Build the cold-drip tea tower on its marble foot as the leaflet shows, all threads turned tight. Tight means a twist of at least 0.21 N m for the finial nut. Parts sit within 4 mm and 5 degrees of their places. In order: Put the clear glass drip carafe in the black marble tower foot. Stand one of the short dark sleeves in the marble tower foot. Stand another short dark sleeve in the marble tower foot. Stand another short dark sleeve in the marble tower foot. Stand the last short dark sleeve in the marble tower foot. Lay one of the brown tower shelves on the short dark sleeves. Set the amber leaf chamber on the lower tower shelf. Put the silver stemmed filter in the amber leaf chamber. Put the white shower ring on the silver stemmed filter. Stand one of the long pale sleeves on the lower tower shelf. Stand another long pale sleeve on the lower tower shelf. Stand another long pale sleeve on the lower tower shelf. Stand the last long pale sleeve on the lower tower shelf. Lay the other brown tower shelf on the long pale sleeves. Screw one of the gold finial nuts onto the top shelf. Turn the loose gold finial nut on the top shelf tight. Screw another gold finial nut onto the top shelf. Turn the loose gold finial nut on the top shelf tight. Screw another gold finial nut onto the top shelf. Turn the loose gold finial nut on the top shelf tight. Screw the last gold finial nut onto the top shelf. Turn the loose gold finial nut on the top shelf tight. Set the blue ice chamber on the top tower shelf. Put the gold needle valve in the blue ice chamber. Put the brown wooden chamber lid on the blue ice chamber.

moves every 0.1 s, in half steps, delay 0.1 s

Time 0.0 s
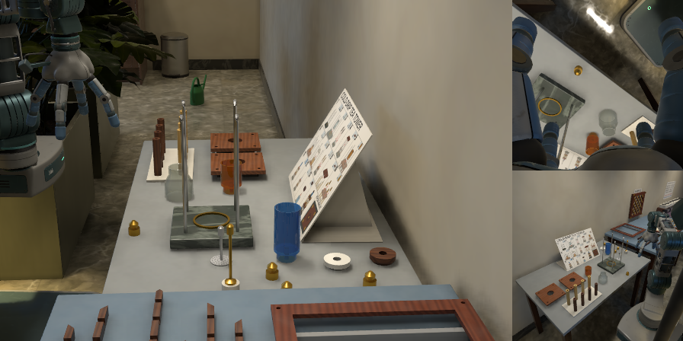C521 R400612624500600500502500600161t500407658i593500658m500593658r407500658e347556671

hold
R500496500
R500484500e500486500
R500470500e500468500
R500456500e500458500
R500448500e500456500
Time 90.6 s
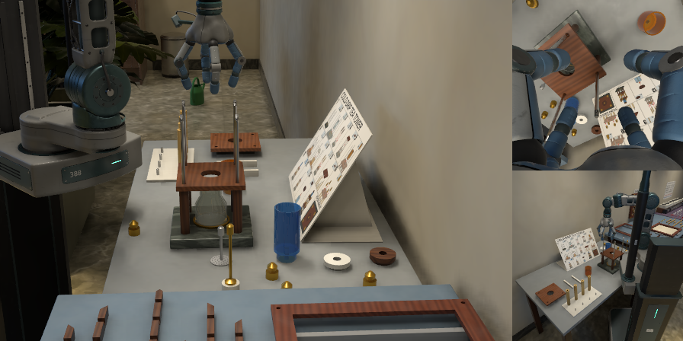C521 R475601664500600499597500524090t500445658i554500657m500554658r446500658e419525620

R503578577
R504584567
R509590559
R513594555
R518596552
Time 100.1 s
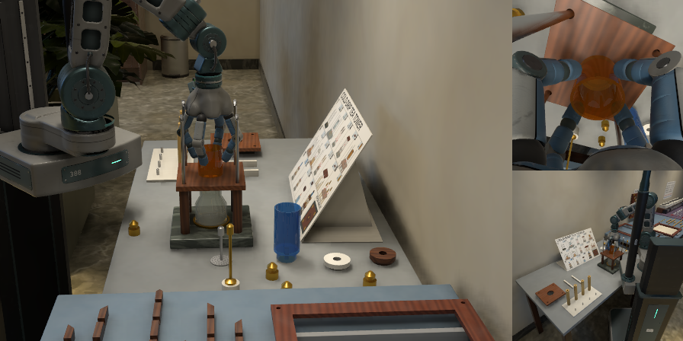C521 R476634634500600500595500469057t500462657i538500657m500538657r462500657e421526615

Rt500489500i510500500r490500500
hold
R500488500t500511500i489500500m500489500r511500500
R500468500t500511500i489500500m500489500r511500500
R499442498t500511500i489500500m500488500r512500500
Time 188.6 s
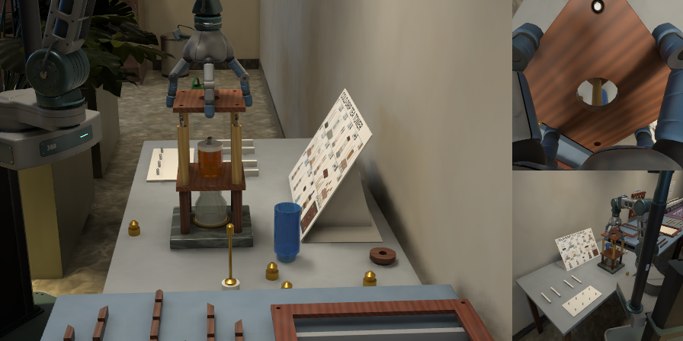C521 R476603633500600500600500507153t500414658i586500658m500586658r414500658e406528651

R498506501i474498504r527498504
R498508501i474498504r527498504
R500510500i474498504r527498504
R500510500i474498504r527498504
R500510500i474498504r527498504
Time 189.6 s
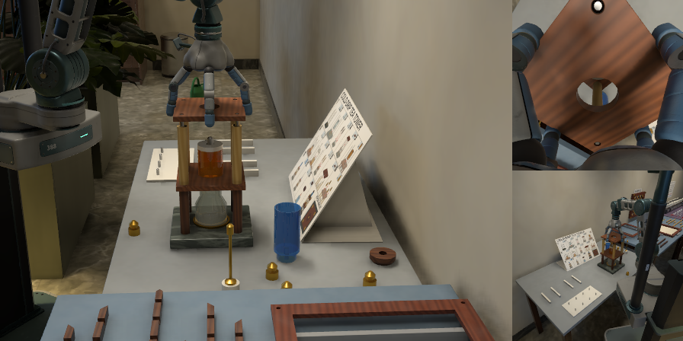C521 R476608633500600500600500507153t500414658i586500658m500586658r414500658e407529651

R498510501i474498504r527498504
R500510500i474498504r527498504
R500508500i474498504r527498504
R500508500i474498504r527498504
R500508500i474498504r527498504
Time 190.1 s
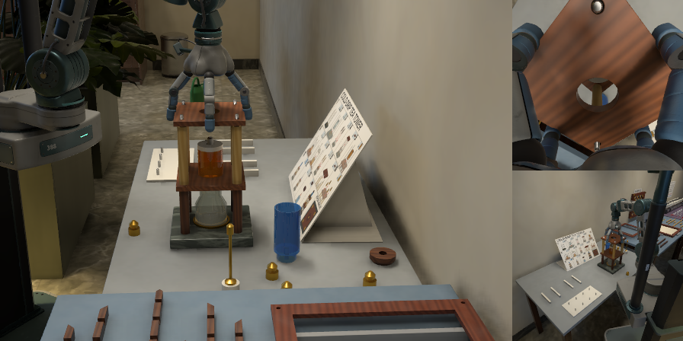C521 R476611633500600500600500507153t500414658i586500658m500586658r414500658e408529651

R500508500i474498504r527498504
R500506500i474498504r527498504
R500498500i474498505r527498505
Ri474498505r527498505
Ri474498505r527498505
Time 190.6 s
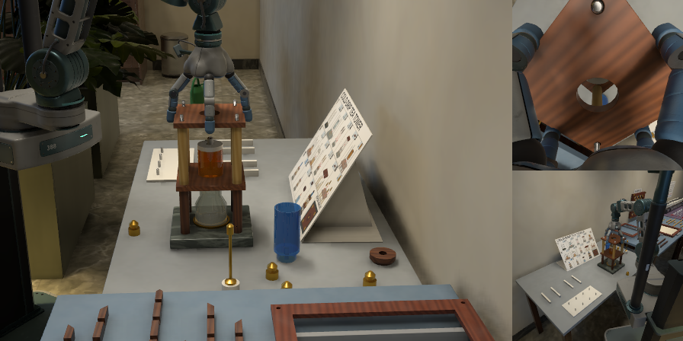C521 R476612633500600500600500507153t500414658i586500658m500586658r414500658e408529651

Ri474498504r527498504
Ri474497504r527497504
Ri474497504r527497504
R500500500t500513503i482498504m500482504r519498504
Rt500504501i495500501m500495501r505500501
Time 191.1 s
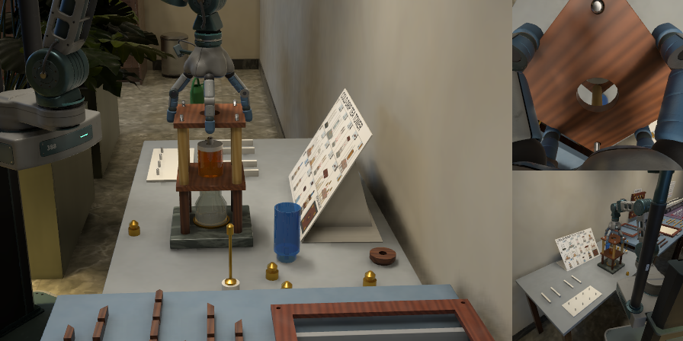C521 R476612633500600500600500507153t500414658i586500658m500586658r414500658e408529651

R500498500t500499500i501500500m500501500r499500500
Rt500497500i503500500m500503500r497500500
Rt500495501i505500501m500505501r495500501
Rt500487496i512500496m500512496r487500496
Rt500490496i510500496r490500496
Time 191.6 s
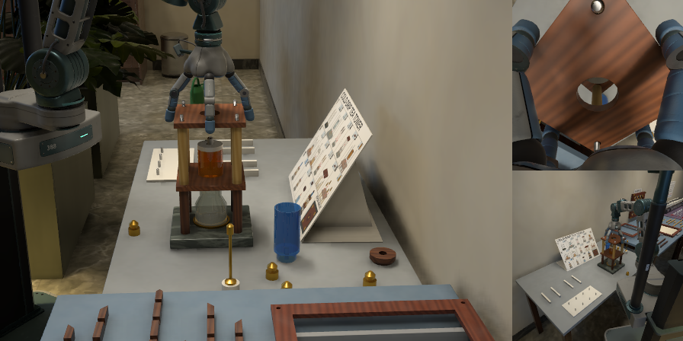C521 R476611633500600500600500507161t500408658i591500658m500591658r409500658e408529651

Rm500507497
R497492499t500512502i490500502m500491502r511500502
R497472499m500488503
R497454499t500508503i491500503r509500503
R496448500t500513501i486500501m500487501r513500501
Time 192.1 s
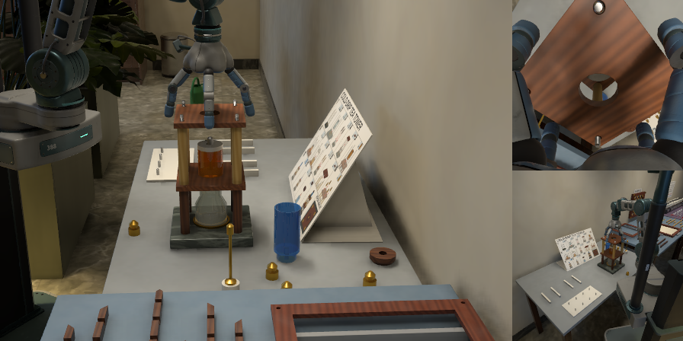C521 R475607633500600500600500507159t500412657i590500657m500590657r411500657e407529651

R486452499t500513500i487500500m500487500r513500500
R460460498t500512500i488500500m500488500r512500500
R432470495500498500500t500511500i488500500m500489500r511500500
R410482492500488500500t500512500i488500500m500488500r512500500
R401492488501480502500t500512500i488500500m500488500r512500500
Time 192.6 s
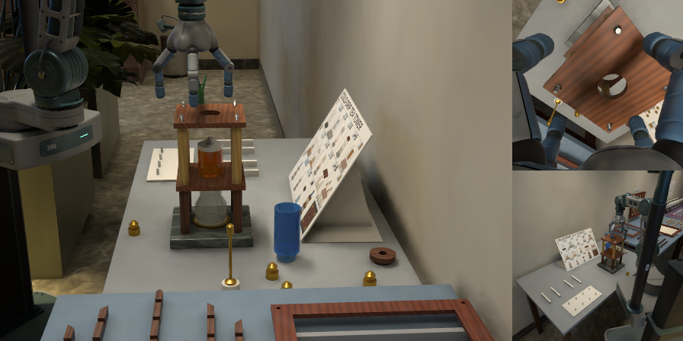C521 R465597633501600500600499509126t500428658i573500657m500573658r427500658e398526652

R396502484501472502500t500512500i488500500m500488500r511500500
R397514481501468502500t500512500i488500500m500488500r512500500
R400530479501466502500t500512500i488500500m500488500r512500500
R411548478501466502500t500512500i488500500m500488500r512500500
R426568476499466503500t500512500i488500500m500488500r512500500
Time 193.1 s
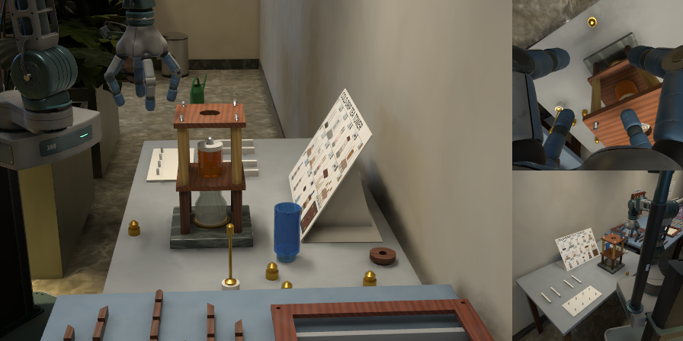C521 R438601628501600500593499536089t500448658i556500658m500556658r444500658e373525653

R444584479499466503500t500510500i488500500m500488500r512500500
R464596486500466500500t500505500i494500500m500494500r511500500
R479602491500466500500t500503500i495500500m500495500r506500500
R492604498500466500500t500502499i497500499m500497499r503500499
R499604503500466500500t500507499i490500498m500490498r508500498e556498461
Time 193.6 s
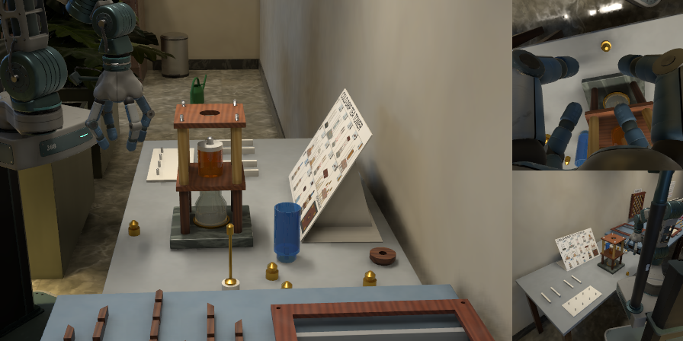C521 R427625624500600500577500564066t500459658i544500658m500544658r458500658e368525649

R507604508499466498500t500501500i499500500m500498500r502500500e566504450
R509604511499466498500i499500501r500500501e576514451
R512602516499468498500t500497501i502500501m500502501r497500501e580526458
R511598519499470498500t500498500e577538469
R508586518499476498500e568542481
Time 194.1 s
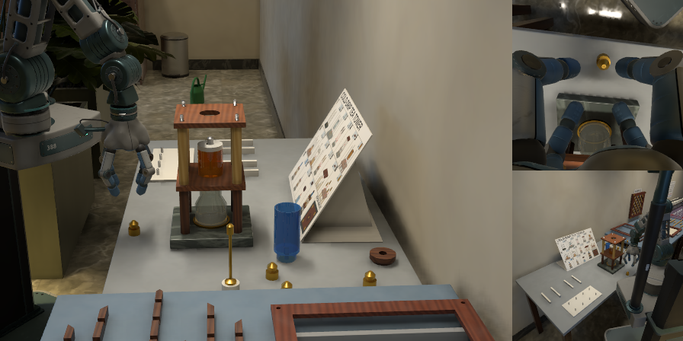C521 R428653627499600500554500584061t500460658i540500658m500540657r460500658e387528638

R508570514499484498500e559536491
R506552510501492497500
R504536507
R502518503
hold
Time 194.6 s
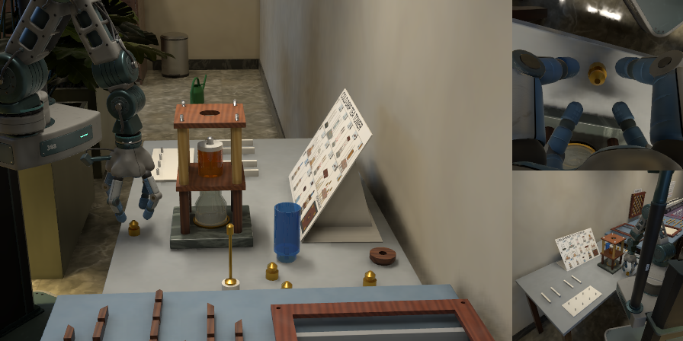C521 R430669629500600500544500590062t500460657i540500658m500540658r460500658e402537635

hold
hold
R499514498t500508500i492500500m500491500r509500500
R499530498t500512500i488500500m500488500r513500500
R500540500t500512500i488500500m500488500r513500500
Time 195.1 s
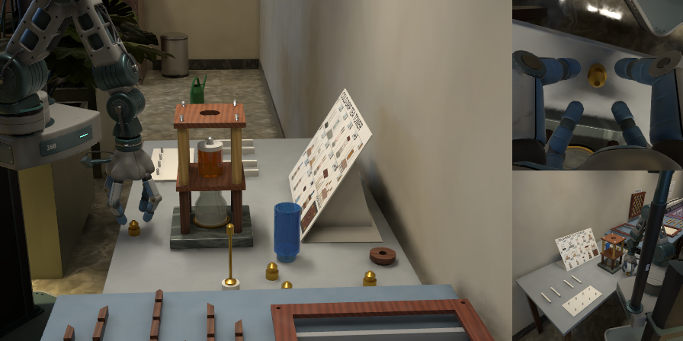C521 R430671629500600500545500589055t500463657i537500658m500537658r463500658e403538634

R500540500t500512500i488500500m500487500r513500500
R500534500t500509500i491500500
R500524500t500504499i494500498m500494498r507500498
R500512500t500504500i495500500m500495500r505500500
R500504500t500503499i495500498m500494498r506500498
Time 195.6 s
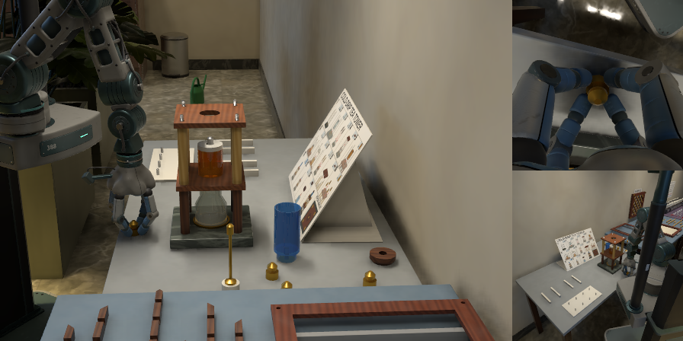C521 R430680629500600500545500589026t500477657i523500657m500522657r478500657e411544633

Rt500507498i490500496m500490496r510500496
Rt500508496i486500493m500486493r514500493
Ri487500494
hold
Rm500488494
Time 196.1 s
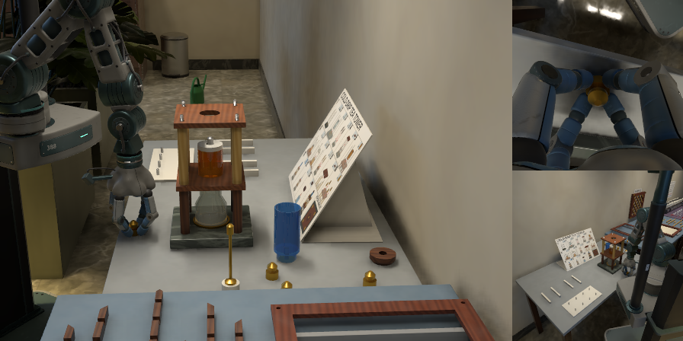C521 R430680629500600500545500589022t500480657i521500657m500520657r480500657e412545633

hold
hold
R500476500
R501448502498496501500
R502424503500484500500
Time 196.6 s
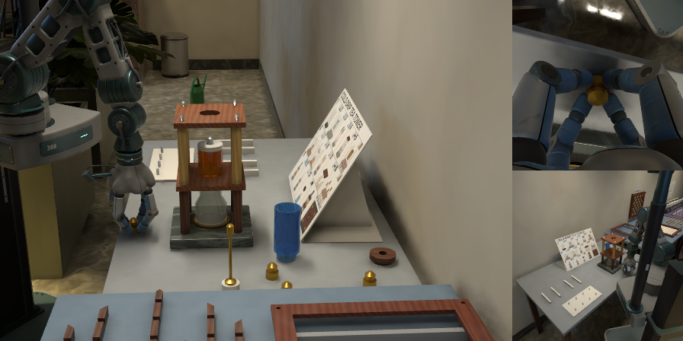C521 R430677629500600500544500590022t500480657i521500657m500520657r480500657e410543633

R506408506500472500500t500508496m500487493r513500493
R507400508500464500500t500509495i485500492m500485492r515500492
R507396512500462500500t500510495i483500491m500483491r517500491
R508396514501462502500t500511495i482500491m500482491r518500491
R507396512501462502500
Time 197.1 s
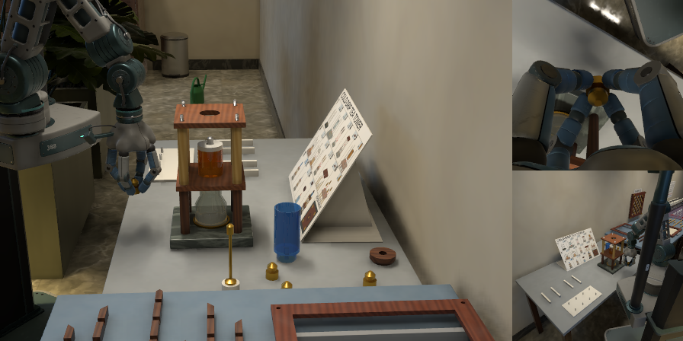C521 R431651632501600500518500598021t500480656i520500656m500520656r481500657e390530638

R505394513501462502500
R504394511501462502500
R507394508499462503500
R513396502498464501500
R525402492500464500500
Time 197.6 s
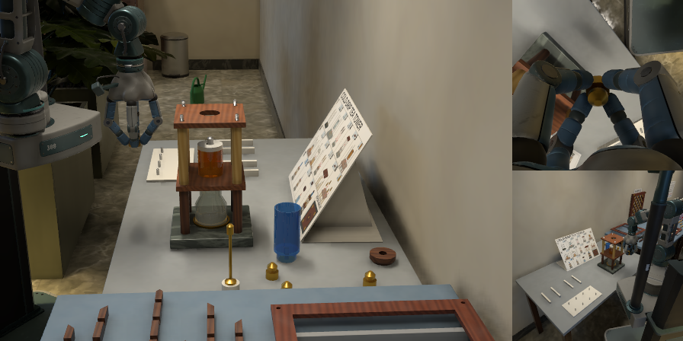C521 R433623634500600500484500599021t500480656i520500656m500520656r481500657e370525642

R539410480501462502500
R556422465501462502500
R569434455501462502500
R574444452500462500500
R575452454500464500500
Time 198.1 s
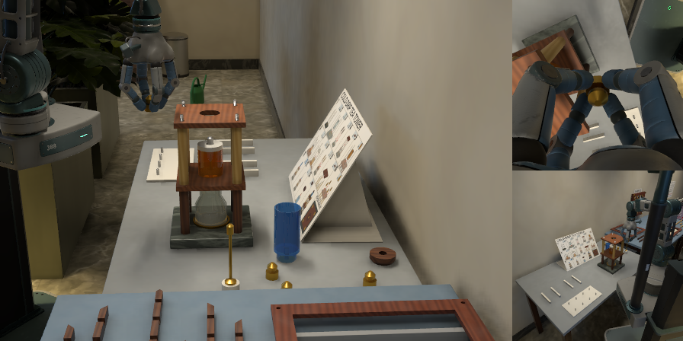C521 R448600625500600501448500586021t500480656i520500656m500520656r481500657e378526641

R567462461498468501500
R556474470497474499500
R543488478499482498500
R531500482499488498500
R517504490
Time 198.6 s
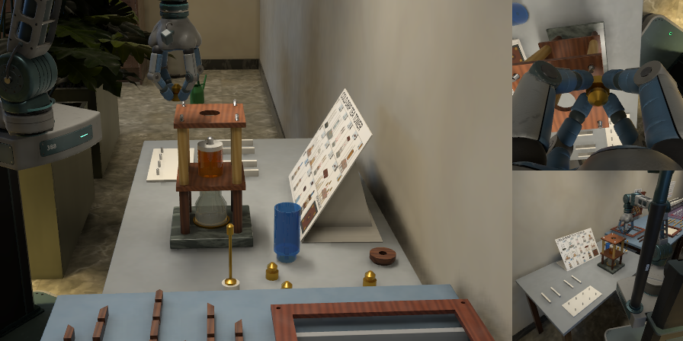C521 R461595618500600500431500573021t500480656i520500656m500520656r481500657e392529638

R506500499
hold
hold
R501522502
R499540503
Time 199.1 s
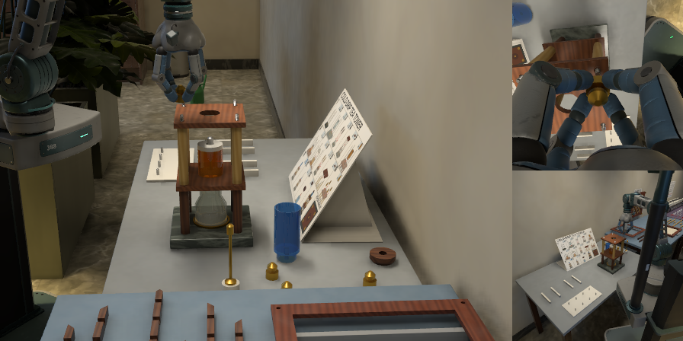C521 R462595617500600500431500572021t500480656i520500656m500520656r481500657e392529638

R500542500
R500532500
R500518500
hold
hold
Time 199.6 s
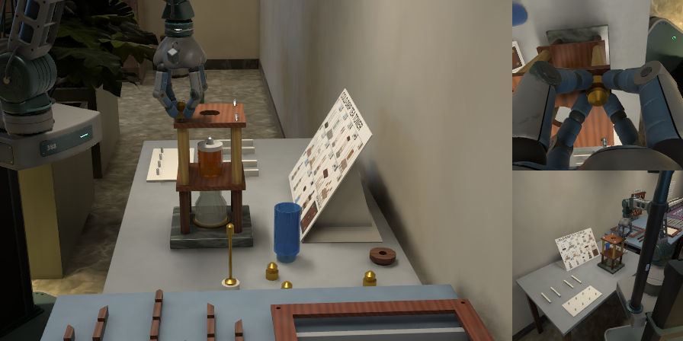C521 R462604618500600500431500572021t500480656i520500656m500520656r481500657e393530637

R500504500500504500500
R500510500500514500500
R500508500500550500500
R501502502500588500500
R501502502500608500500
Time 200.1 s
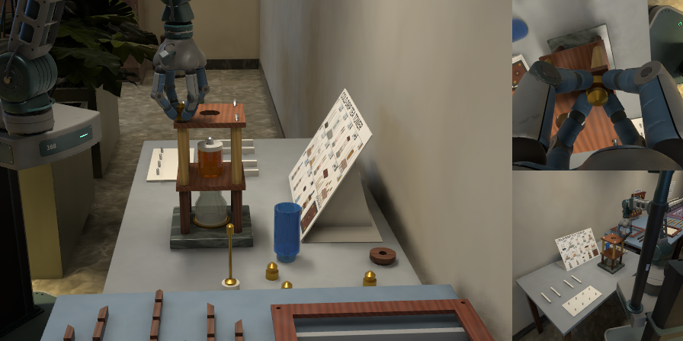C521 R462605617500600500452500587021t500480656i520500656m500520656r481500657e393529637

R500502500500612500500
R500502500500612500500e503500501
R500502500500612500500
R500502500500612500500
R501502502501612502500
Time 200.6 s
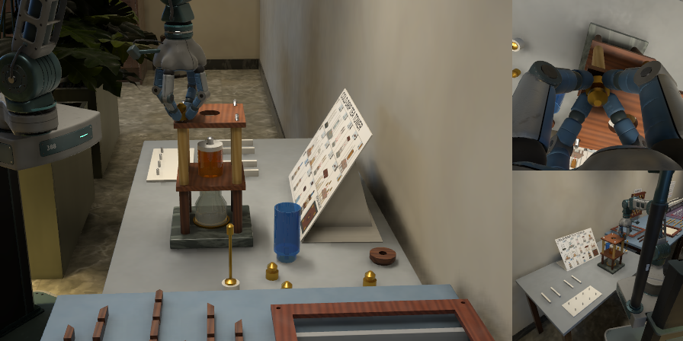C521 R462605617500600500550500587021t500480656i520500656m500520656r481500657e393529639

R499502503501610502500
R499502503500610500500
R499502503500610500500
R499502503500610500500
R501502502500612500500
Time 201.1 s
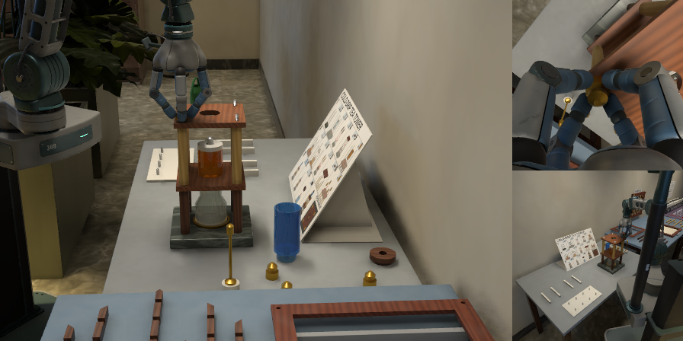C521 R462605617500600500600500492021t500480656i520500656m500520656r480500657e395528642

R501502502500612500500
R501502502500610500500
R501502502500610500500
R501502502500612500500e506500506
R501502502502612499500
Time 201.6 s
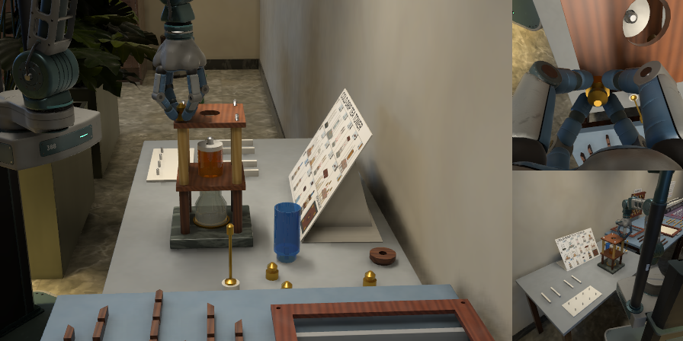C521 R462605617500600499553499415021t500480656i520500656m500520656r480500657e396527645

R501502502502610499500
R501502502500610500500
R501502502500610500500
R501502502500612500500
R501502502500612500500
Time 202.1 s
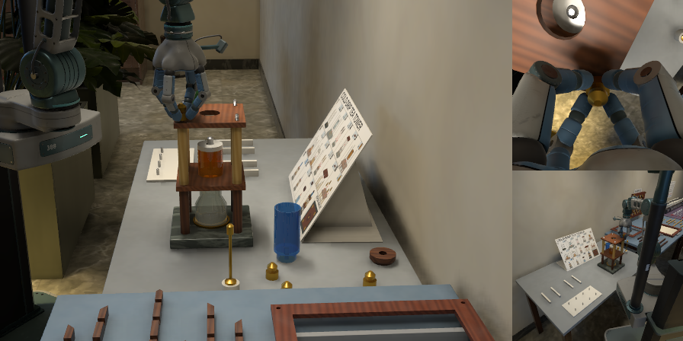C521 R462605617500600500455500410021t500480656i520500656m500520656r480500657e397527648

R501502502500610500500
R501502502500610500500
R501502502500612500500
R501502502500612500500t500510496
R501502502500604500500e508500509
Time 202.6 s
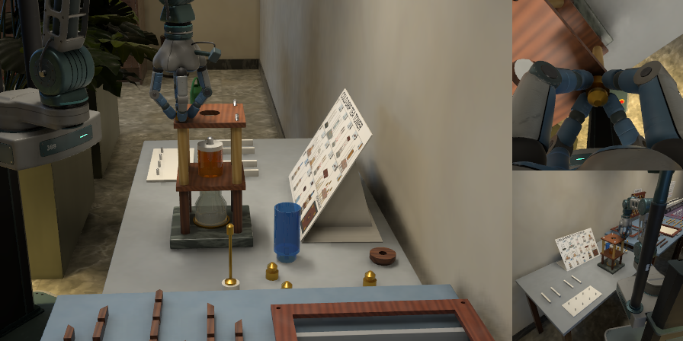C521 R462605617500600500400500492021t500480656i520500656m500520656r481500657e400526652

R501502502500564500500
R501502502500524500500
hold
hold
R500500500500500500500
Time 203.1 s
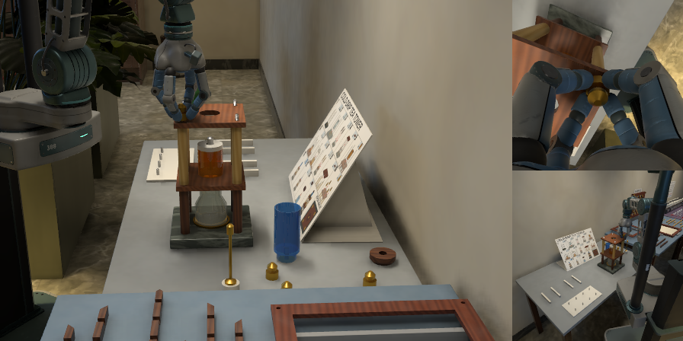C521 R462605617500600500405500532021t500480657i520500656m500520656r481500657e400526654

hold
hold
hold
R501502502500496500500t500508496i485500492m500485492r515500492
R501502502500490500500t500504498i494500497m500494497r506500497
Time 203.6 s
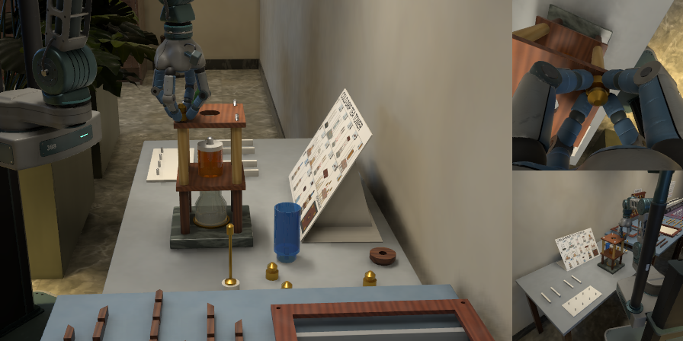C521 R462605617500600500405500532021t500480657i520500656m500520656r481500657e400526654

R500502500500480500500t500499500i501500500m500501500r499500500
R500502500500464500500t500497500i503500500m500503500r497500500
R500502500500434500500t500495500i504500500m500504500r495500500
R500502500500408500500t500493500i506500500m500507500r492500500
R500500500500396500500t500495501
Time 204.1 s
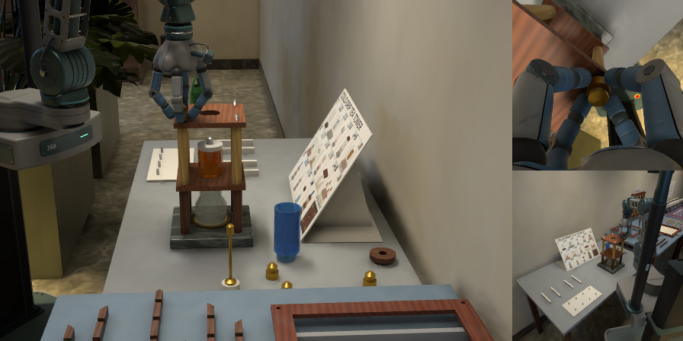C521 R462605618500600500400500494029t500476657i524500657m500523657r477500657e400526653

R499498498500394500500i503500501m500504501
R499498498500394500500
R500500500500394500500
R500500500500394500500
R502500499500394500500
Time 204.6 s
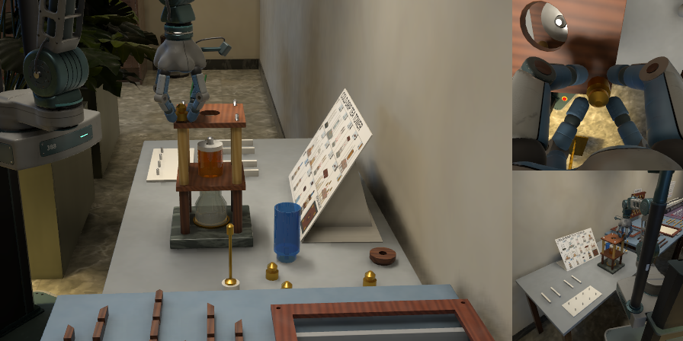C521 R462605618500600500450500414038t500472658i528500658m500528658r471500657e398527649

R500500500500394500500
R500500500500392500500e492502479
R500500500500392500500
R499500498501394502500
R500500500501394502500
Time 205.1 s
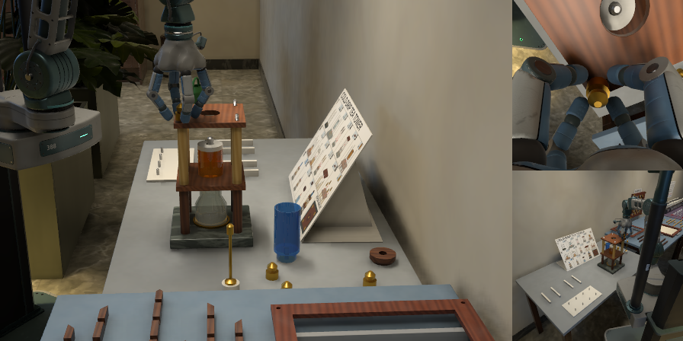C521 R462605617500600499545499411038t500472658i528500658m500528658r471500657e396527645

R500500500502394499500
R500500500502394499500
R499500498500394500500
R500500500500394500500
R500500500500394500500
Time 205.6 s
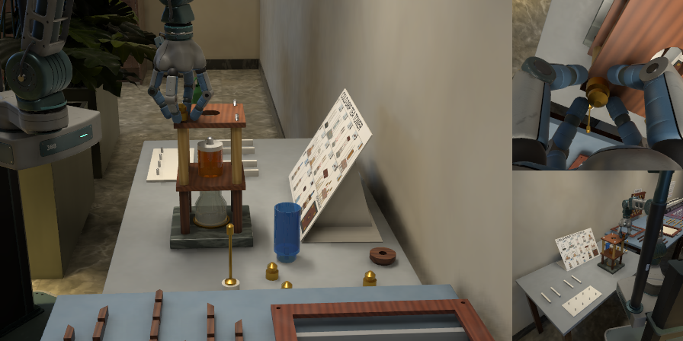C521 R462605617500600500599500488038t500472658i528500658m500528658r471500657e395528642

R500500500500394500500
R500500500500394500500
R500500500500392500500
R500500500500392500500
R501500502500394500500
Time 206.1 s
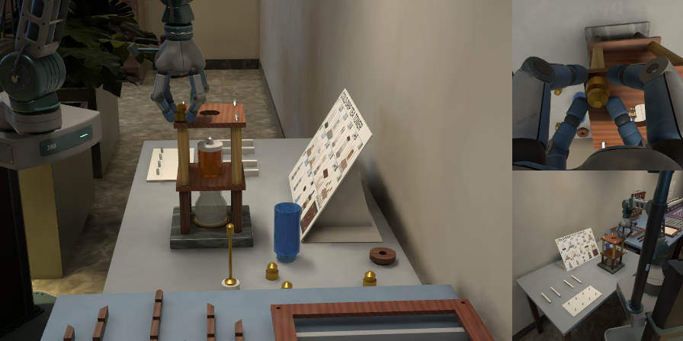C521 R462605617500600500564500577038t500472658i528500658m500528658r471500657e394528639

R500500500500394500500
R500500500500394500500
R500500500500394500500
R500500500499394498500
R500500500499394498500
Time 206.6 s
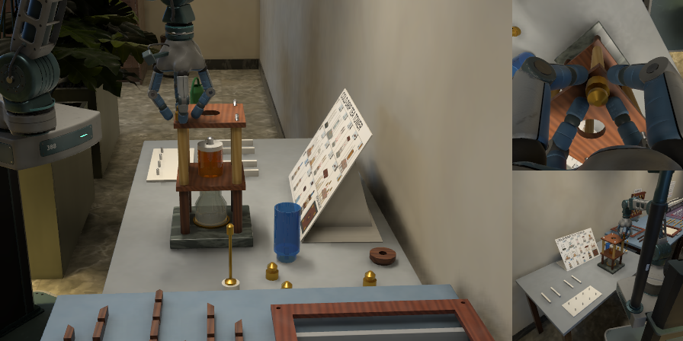C521 R462605618500600500472500596038t500472658i528500658m500528658r471500657e394529638

R499500498500394500500
R500500500500400500500
R500500500500436500500
hold
R500500500
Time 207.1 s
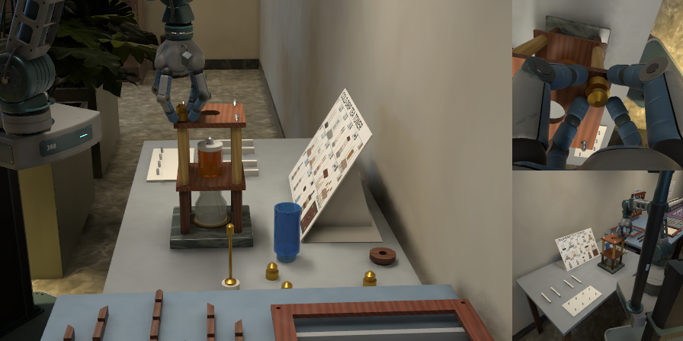C521 R462605617500600500413500549038t500472658i528500658m500528658r471500657e393530637

hold
Rt500505500i495500500m500495500r505500501
R500500500500504500500r510500501
R500500500500506500500t500505500i495500500m500495500
R500500500500508500500t500505500i495500500m500495500r506500500
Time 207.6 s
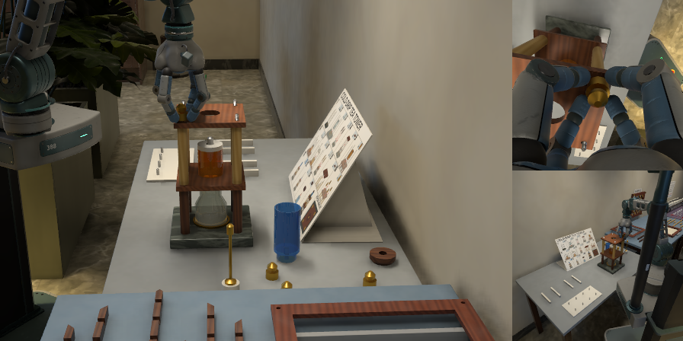C521 R462605617500600500414500550030t500476658i524500658m500525658r477500658e393530637

R500500500500516500500t500501499i498500499m500498499r502500498
R500500500500550500500t500504498i493500497m500494497r507500496
R500500500500586500500t500507496i488500494m500489494r513500493e499502498
R500498500500604500500t500509496i485500493m500486493r516500492
R497498499500608500500t500509496i484500492m500486493r516500492
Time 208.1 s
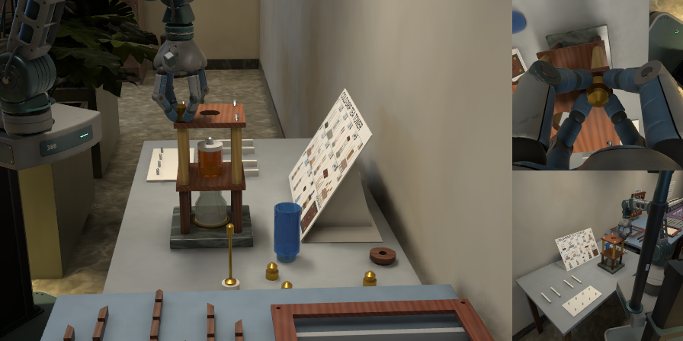C521 R462605617500600500445500583022t500479656i521500657m500520656r481500657e393530637

R498498501500610500500t500510495i483500491m500484492r518500491
R498498501500610500500
R498498501500608500500
R498498501500608500500
R498498501500608500500
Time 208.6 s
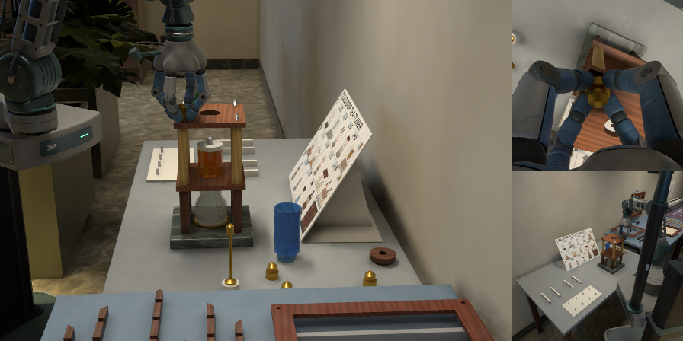C521 R462605617500600500550500587021t500480656i520500656m500520656r481500657e393529639

R498498501500608500500
R498498501500610500500
R499498503501610502500
R499498503501608502500
R499498503500608500500
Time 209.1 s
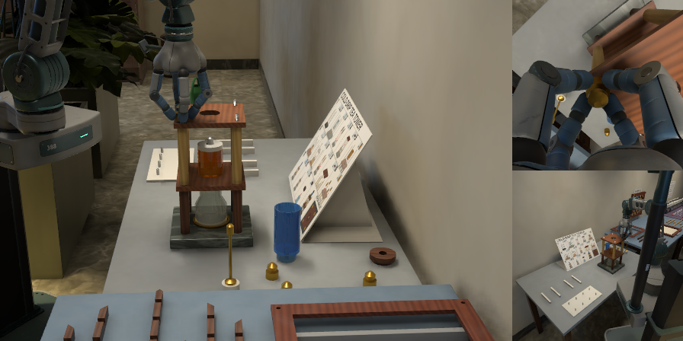C521 R462605617500600500599500514021t500480656i520500656m500520656r481500657e394528641

R499498503500608500500
R501498502500608500500e503498505
R501498502500608500500
R501498502500608500500
R501498502500608500500
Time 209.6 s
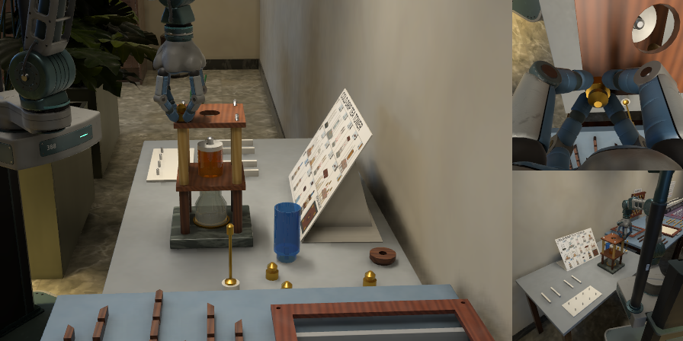C521 R462606617500600500565500424021t500480656i520500656m500520656r481500657e396527643

R501498502500608500500
R501498502499610498500
R501498502499610498500
R501498502500608500500
R503498501500608500500
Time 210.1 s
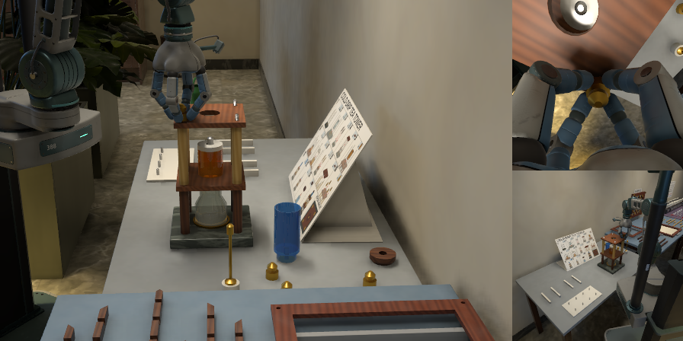C521 R462606617500600500470500405021t500480656i520500656m500520656r481500657e397527647

R503498501500608500500
R500498500500608500500e505500509
R502498499500608500500
R502498499500608500500i482499491
R500498500498610501500
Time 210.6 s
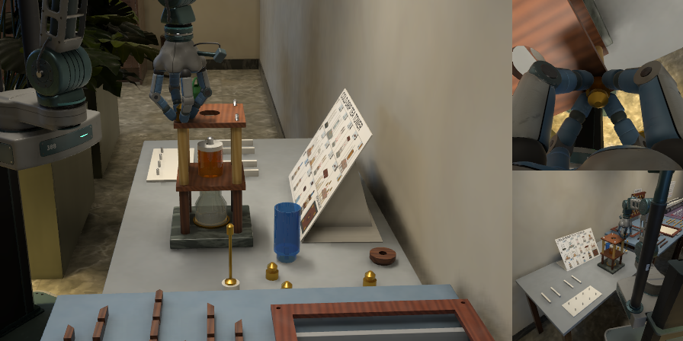C521 R462606617500600501404500474021t500480656i520500656m500520656r481500657e399526650

R500498500498602501500
R500498500500564500500
R500498500500524500500
Rt500507496i485499492m499488494r514499493
Rt500505498i488499494m499491496r511499495
